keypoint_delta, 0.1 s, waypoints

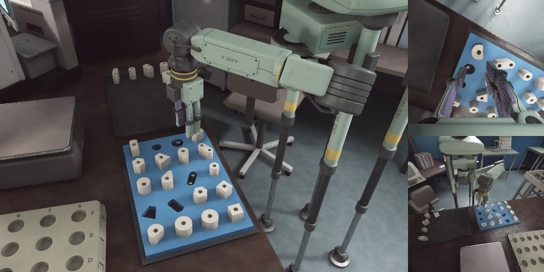R -50 571 740, 0 100 0, 69 0 -72, 41. Base. Camera 659, 0 64 77, 100 0 0

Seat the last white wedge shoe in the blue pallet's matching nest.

R476499603501501503499501502 B500500500
